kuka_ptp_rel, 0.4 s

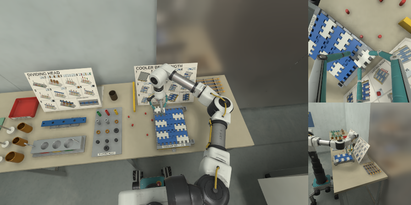R joints 84 30 -82 79 -91 102 -138, 535 -98 67, -19 -5 -98, 97 11 -19, 68, tips 0 -40 199, 35 20 199, -36 20 200. Torso joints 366. Base. Head -6 60. Camera 69 -13 994, 49 -5 -87, -10 -99 0

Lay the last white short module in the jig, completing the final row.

PTP_REL {A1 0.01, A2 -5.11, A3 0.00, A4 -13.91, A5 2.23, A6 2.51, A7 -3.48}
GRIP(49.6)
SET_thumb({thumb_x 0.0, thumb_y 3.1, thumb_z 0.1})
SET_index({index_x -3.0, index_y -1.5, index_z 0.1})
SET_middle({middle_x 3.8, middle_y -1.6, middle_z -0.1})
